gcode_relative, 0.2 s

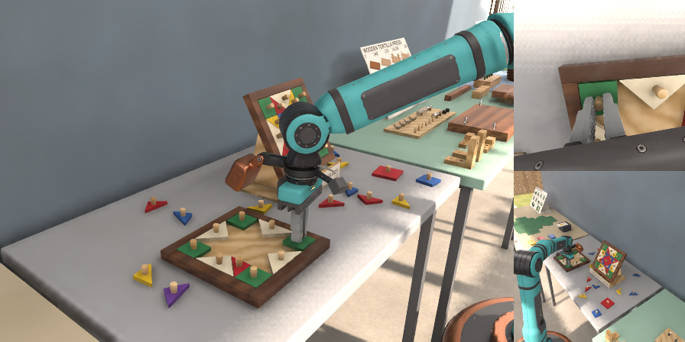R 586 341 41, 0 0 -100, 1 100 0, 12. Base. Camera 268 1106 526, 44 -81 -39, -88 -48 1

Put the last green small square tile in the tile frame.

G91 G1 X-0.1 Y-0.4 Z-1.6 A0.0 B0.0 C0.0 S0.4
